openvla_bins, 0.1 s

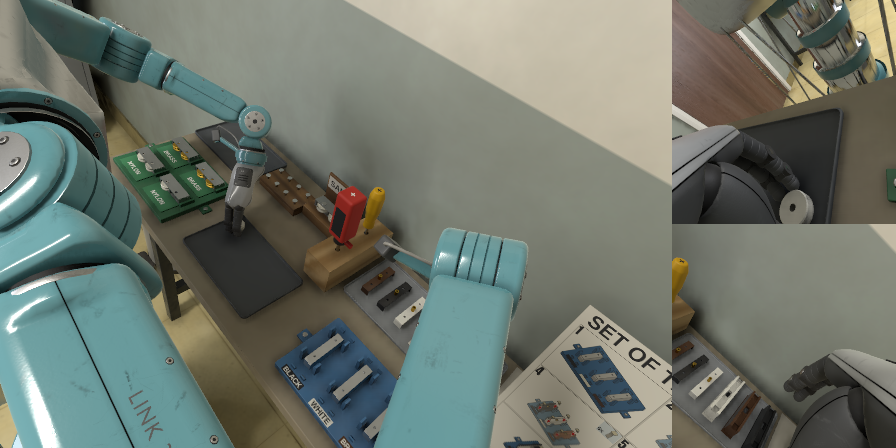R 150 124 542, -17 69 71, 73 -39 56, 96, tips 15 -12 123, 21 106 124, 4 106 125. L -220 -6 922, -17 68 71, 5 -71 70, 33, tips 15 -22 125, 24 -69 126, 6 -72 125. Base. Camera 706, 17 -69 -71

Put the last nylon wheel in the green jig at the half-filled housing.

128 128 128 128 128 128 255 128 128 128 128 128 128 128 128 128 128 128 128 128 128 128 35 128 127 128 128 130 128 128 130 128 128 128 128
